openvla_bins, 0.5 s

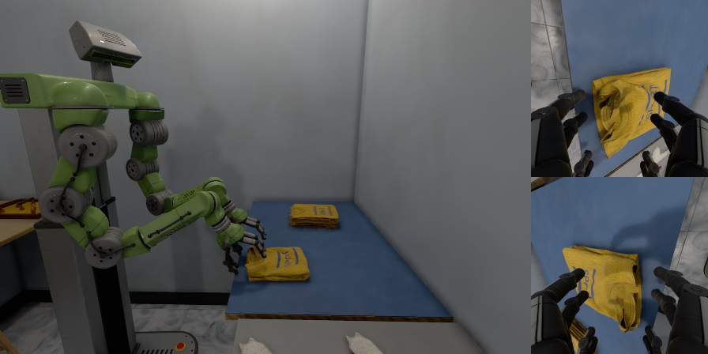R -56 285 923, 54 79 28, -84 53 12, 97, tips 19 -57 146, 18 57 146, -18 56 147, -18 -56 147. L -55 255 1047, 55 83 13, 84 -53 -12, 96, tips 18 56 146, 18 -56 147, -18 -56 146, -18 56 147. Base. Camera 563, -1 -97 -24

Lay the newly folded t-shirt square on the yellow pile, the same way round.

124 125 128 128 126 138 196 128 128 128 128 128 128 128 128 128 128 128 128 125 125 128 129 126 137 195 128 128 128 128 128 128 128 128 128 128 128 128 128 128 128
